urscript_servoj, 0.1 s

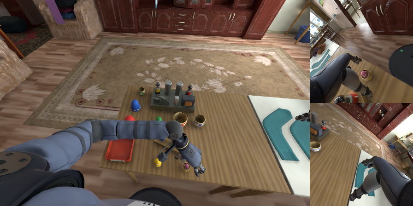R joints -9 132 -17 121 81 -16 52, 463 -405 294, 0 0 -100, 100 0 0, 96, tips 15 -12 123, 21 106 124, 4 106 125, -13 107 122, -28 104 102. L joints 40 20 -76 103 66 -62 -39, 320 -73 48, -1 -2 -100, 33 94 -2, 96, tips 15 11 123, 23 -102 125, 6 -99 126, -10 -41 65, -22 -39 59. Torso joints 735. Base. Head 17 50. Camera 124 22 682, 61 19 -77, 29 -96 0
servoj([-0.1643, 2.3032, -0.2956, 2.1202, 1.4068, -0.2877, 0.8999]) # right
rq_move(0) # right
set_thumb([0.015, -0.012, 0.123]) # right
set_index([0.021, 0.106, 0.124]) # right
set_middle([0.004, 0.106, 0.125]) # right
set_ring([-0.013, 0.107, 0.122]) # right
set_little([-0.028, 0.104, 0.102]) # right
servoj([0.7012, 0.3544, -1.3312, 1.7990, 1.1601, -1.0879, -0.6769]) # left
rq_move(0) # left
set_thumb([0.015, 0.011, 0.123]) # left
set_index([0.023, -0.102, 0.125]) # left
set_middle([0.006, -0.099, 0.126]) # left
set_ring([-0.010, -0.041, 0.065]) # left
set_little([-0.022, -0.039, 0.059]) # left
set_torso([0.735])
set_base([0.000, 0.000, 0.0000])
set_head([0.2963, 0.8732])

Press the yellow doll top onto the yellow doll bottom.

set_thumb([0.015, 0.012, 0.123]) # left
set_index([0.023, -0.106, 0.124]) # left
set_middle([0.006, -0.106, 0.125]) # left
set_ring([-0.010, -0.040, 0.066]) # left
